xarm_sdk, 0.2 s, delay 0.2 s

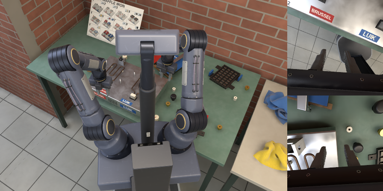R 492 -162 938, -2 1 -100, -58 -82 0, 42. L 371 203 987, 1 0 -100, -30 -95 0, 42. Base. Camera -532 50 2096, 61 -5 -79, -9 -100 -1
right.set_servo_cartesian([492.1, -162.4, 938.0, 179.8, 1.1, -35.2])
right.set_gripper_position(325)
left.set_servo_cartesian([371.1, 203.1, 987.2, -179.8, -0.3, -17.7])
left.set_gripper_position(325)
base.move(0.0, 0.0, 0.0)

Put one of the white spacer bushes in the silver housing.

right.set_servo_cartesian([543.7, -266.2, 920.1, 179.8, 0.4, -35.7])
left.set_servo_cartesian([371.7, 203.4, 987.0, -179.9, -0.1, -17.8])
